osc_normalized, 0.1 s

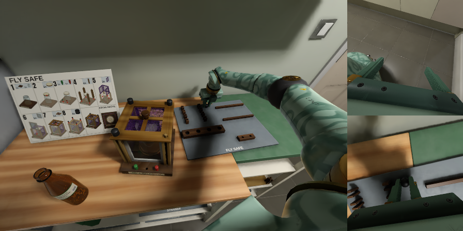R 603 -483 849, 20 -6 -98, -28 -96 0, 20. L -97 336 468, -71 -1 -71, 12 98 -13, 110. Base. Head -27 44. Camera 149 -37 1352, 64 -32 -70, -45 -89 0

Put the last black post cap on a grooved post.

[-0.015, 0.031, 0.070, 0.000, 0.001, -0.027, 1.00, 0.000, 0.000, 0.000, 0.000, 0.000, 0.000, -1.00, 0.000, 0.000, 0.000, 0.000, 0.000]
